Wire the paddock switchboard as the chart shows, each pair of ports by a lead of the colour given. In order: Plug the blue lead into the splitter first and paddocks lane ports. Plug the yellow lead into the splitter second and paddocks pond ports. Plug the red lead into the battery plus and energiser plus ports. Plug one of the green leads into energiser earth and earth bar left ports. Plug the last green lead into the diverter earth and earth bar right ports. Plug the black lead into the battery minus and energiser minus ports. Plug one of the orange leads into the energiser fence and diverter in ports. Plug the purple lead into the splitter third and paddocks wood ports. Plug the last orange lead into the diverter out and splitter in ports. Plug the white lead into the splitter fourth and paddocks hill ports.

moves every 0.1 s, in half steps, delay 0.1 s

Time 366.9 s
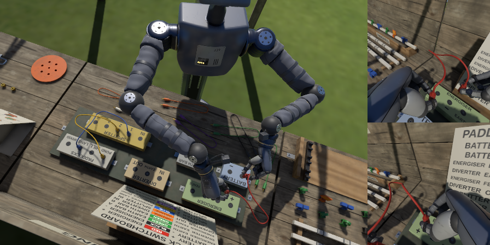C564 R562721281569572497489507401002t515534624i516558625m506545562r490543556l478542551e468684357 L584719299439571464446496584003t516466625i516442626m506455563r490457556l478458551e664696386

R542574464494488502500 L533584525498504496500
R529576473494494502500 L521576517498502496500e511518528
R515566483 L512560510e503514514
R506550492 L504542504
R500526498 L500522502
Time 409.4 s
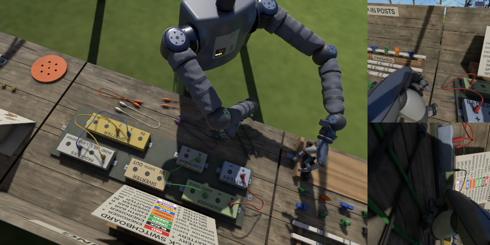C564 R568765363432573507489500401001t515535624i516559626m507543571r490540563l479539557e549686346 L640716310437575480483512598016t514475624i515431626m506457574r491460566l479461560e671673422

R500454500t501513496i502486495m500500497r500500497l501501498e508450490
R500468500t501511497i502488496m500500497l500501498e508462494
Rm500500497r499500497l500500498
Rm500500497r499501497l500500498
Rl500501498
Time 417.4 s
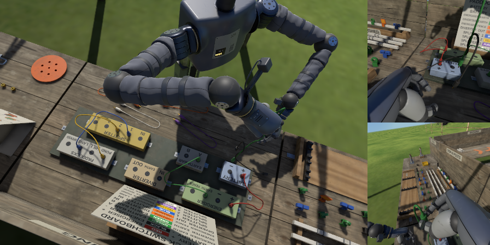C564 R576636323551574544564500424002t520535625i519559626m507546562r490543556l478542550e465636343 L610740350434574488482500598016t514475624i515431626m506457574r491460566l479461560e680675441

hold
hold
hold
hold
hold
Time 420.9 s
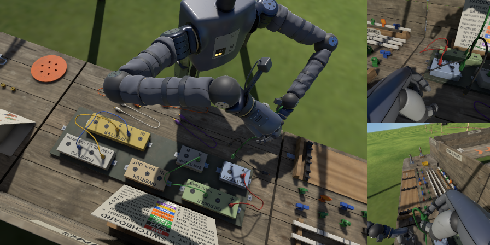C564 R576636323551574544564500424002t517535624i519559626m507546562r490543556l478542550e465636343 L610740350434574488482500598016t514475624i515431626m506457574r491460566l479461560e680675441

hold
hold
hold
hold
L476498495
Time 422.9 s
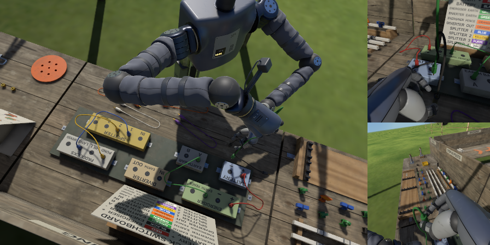C564 R575636323551574544564500423002t518535624i519559626m507546562r490543556l478542550e465636343 L583744342437577489482499598016t514475624i515431626m506457574r491460566l479461560e668692426

L484518499
L490512498
L494506500
hold
hold
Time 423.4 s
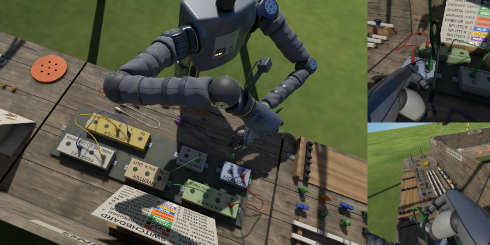C564 R575636323551574544564500424002t518535624i519559626m507546562r490543556l478542550e465636343 L580748342437577489482499598016t514475624i515431626m506457574r491460566l479461560e665696425

hold
Lt500497501i500506500
hold
L500500500t500496500i500506499
Lt501494500i501507500
hold
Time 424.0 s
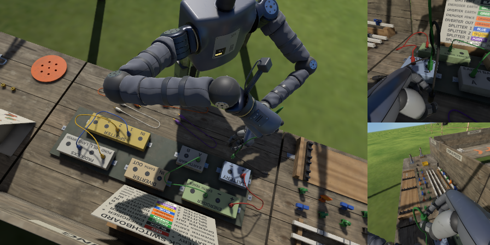C564 R576636323551574544564500424002t518535624i519559626m507546562r490543556l478542550e465636343 L580748342437577489482499598010t515472625i515437625m506457574r491460566l479461560e665696425

Lt500495500i500505500
Lt500495500i501506500
Lt500495498i501506498
Lt501487495i502514494m500500497r500499498l500500498
Lt502478491i503521490r500500497l501500497
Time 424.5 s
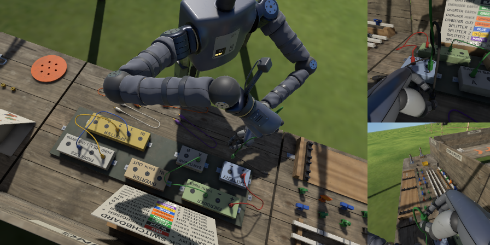C564 R576636323551574544564500424002t518535624i519559626m507546562r490543556l478542550e465636343 L580748342437577489482499598003t515468625i516442626m506457574r491460566l479461560e664696425

L500500500t503477491i504521490m500500497
L500502500i504521491m500500497r500500497l501499497
L500506500m500500497r500500497
L500508500m500500497l500500498
L500510500m500500497r499500497l500500498
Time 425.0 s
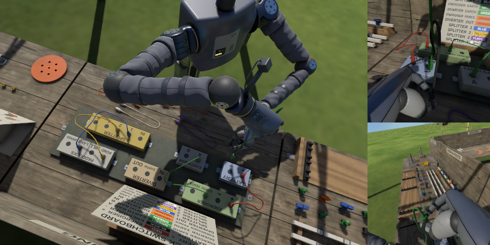C564 R576636323551574544564500424002t518535624i519559626m507546562r490543556l478542550e465636343 L580748342437577489482499598002t515467624i516443625m506456570r491460561l479460555e664696425

hold
Lm500500497r500499497l500499498
hold
Lm500500497r500499498l500499498
hold
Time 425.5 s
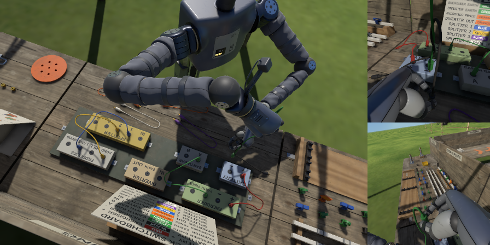C564 R576636323551574544564500424002t518535624i519559626m507546562r490543556l478542550e465636343 L580750341437577489482499598002t515466624i516443625m506456566r490459558l479459553e664697425

hold
Lm500499498r500499499l500499499
hold
R500498500
R500488500 L502502504r499498499
R500472500 L504504506
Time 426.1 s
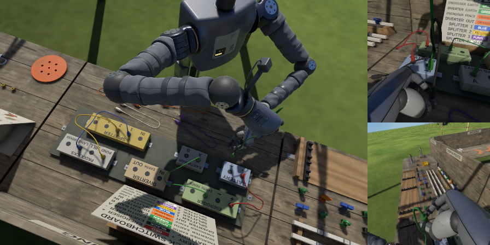C564 R576636323551574544564500423002t518535624i519559626m507546562r490543556l478542550e465636343 L580750341437577489482499598002t515466624i516443625m506455563r490458556l478458551e664697425

R500458502 L506504508e506498506
R500448502 L508504510e508498508
R500444500 L507506512e508500510
R500442500 L507508514e505502512
R500442502 L507508512e505504512
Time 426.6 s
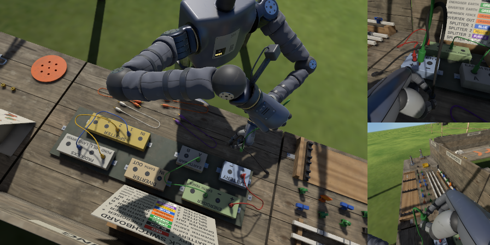C564 R575625323551574544564500423002t518535624i519559626m507546562r490543556l478542550e469631343 L581751344437577489482499598002t515466624i516443625m506455563r490457555l478458551e665697427

R500442502 L507508512e505504512
R500442500 L507506512e505502512
R500442500 L507506512e505502512
R500444500 L507508512e505504512
R500444502 L505508512e505504512
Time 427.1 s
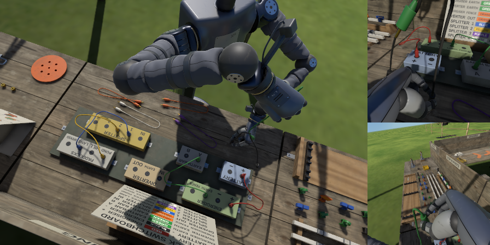C564 R575609323551574544564501424002t518535624i519559626m507546562r490543556l478542550e475623343 L584753347437577489482499598002t515466624i516443625m506455563r490457555l478458551e667698430

R500444502 L506506510e503504512
R500450500 L508504510e504500510
R500460500 L508504508
R502470500 L504504506
R500482500
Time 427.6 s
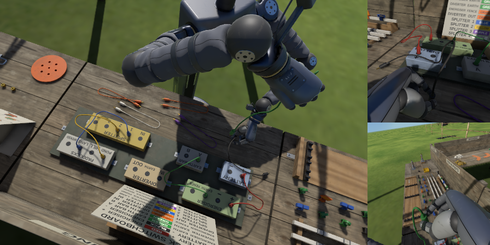C564 R575596323551574544564501424002t518535624i519559626m507546562r490543556l478542550e481616345 L585754350437577489482499598002t515466624i516443625m506455563r490457555l478458551e668698433

L500500500
hold
hold
hold
hold
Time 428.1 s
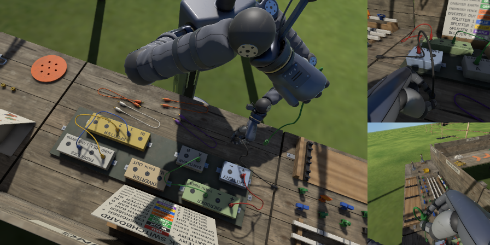C564 R575593323551574544564500423002t518535624i519559626m507546562r490543556l478542550e483615345 L586755350437577489482499598002t515466624i516443625m506455563r490457555l478458551e668699434

hold
hold
R500500500
hold
hold
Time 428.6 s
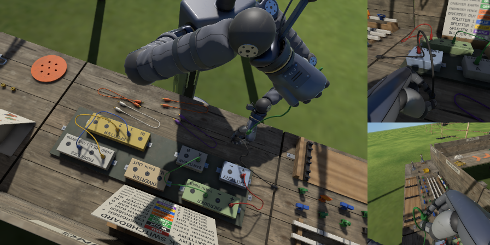C564 R575593323551574544564500423002t518535624i519559626m507546562r490543556l478542550e483615345 L586755350437577489482499598002t515466624i516443625m506455563r490457555l478458551e668699434

hold
hold
hold
hold
hold
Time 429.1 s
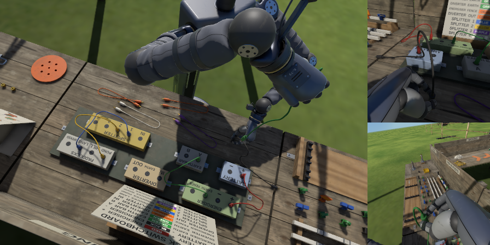C564 R576594323551574544564500423002t518535624i519559626m507546562r490543556l478542550e483615345 L586755350437577489482499598002t515466624i516443625m506455563r490457555l478458551e668699434

hold
hold
hold
hold
hold
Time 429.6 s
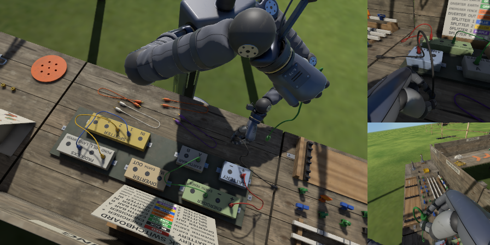C564 R576594323551574544564500423002t518535624i519559626m507546562r490543556l478542550e483615345 L586755350437577489482499598002t515466624i516443625m506455563r490457555l478458551e668699434

hold
hold
hold
hold
hold
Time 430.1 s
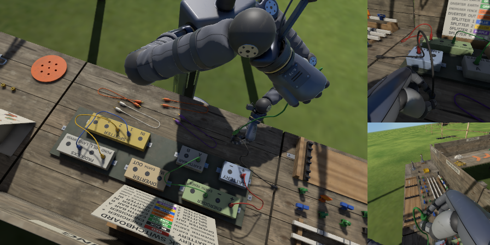C564 R576593323551574544564500423002t518535624i519559626m507546562r490543556l478542550e483615345 L586755350437577489482499598002t515466624i516443625m506455563r490457555l478458551e668699434

hold
hold
hold
hold
hold
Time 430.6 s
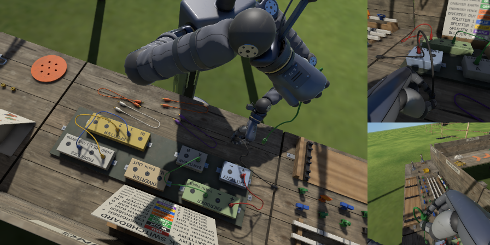C564 R576593323551574544564500423002t518535624i519559626m507546562r490543556l478542550e483615345 L586755350437577489482499598002t515466624i516443625m506455563r490457555l478458551e668699434

hold
hold
hold
hold
hold
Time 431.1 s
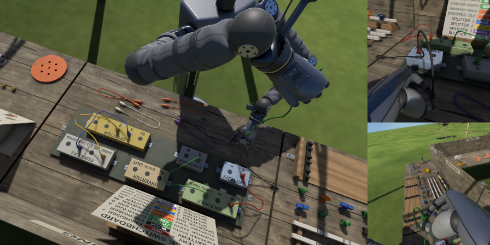C564 R576593323551574544564500423002t518535624i519559626m507546562r490543556l478542550e483615345 L586755350437577489482499598002t515466624i516443625m506455563r490457555l478458551e668699434

hold
hold
hold
hold
hold
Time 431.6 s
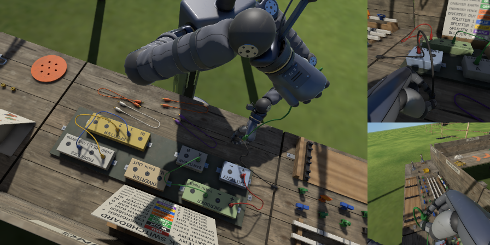C564 R576594323551574544564500423002t518535624i519559626m507546562r490543556l478542550e483615345 L586755350437577489482499598002t515466624i516443625m506455563r490457555l478458551e668699434

hold
hold
hold
hold
hold
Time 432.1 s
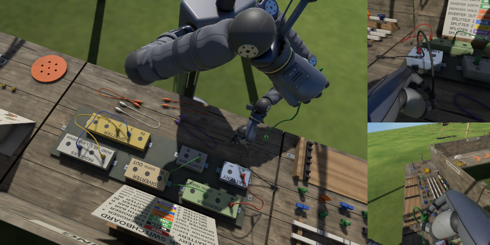C564 R576593323551574544564500423002t518535624i519559626m507546562r490543556l478542550e483615345 L586755350437577489482499598002t515466624i516443625m506455563r490457555l478458551e668699434

hold
hold
hold
hold
hold
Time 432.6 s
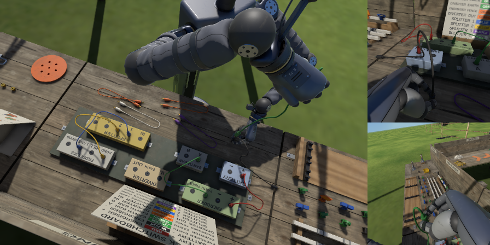C564 R576593323551574544564500423002t518535624i519559626m507546562r490543556l478542550e483615345 L586755350437577489482499598002t515466624i516443625m506455563r490457555l478458551e668699434

hold
hold
hold
hold
hold
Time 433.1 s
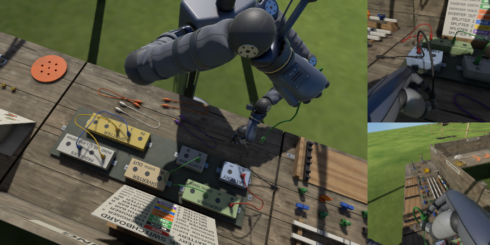C564 R576594323551574544564500423002t518535624i519559626m507546562r490543556l478542550e483615345 L586755350437577489482499598002t515466624i516443625m506455563r490457555l478458551e668699434

hold
hold
hold
hold
hold
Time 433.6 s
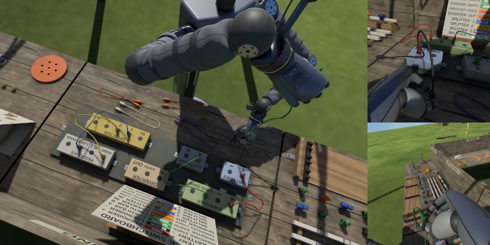C564 R576593323551574544564500423002t518535624i519559626m507546562r490543556l478542550e483615345 L586755350437577489482499598002t515466624i516443625m506455563r490457555l478458551e668699434

hold
Lt504479492
hold
L502490502500500496500
L504478506501502488500
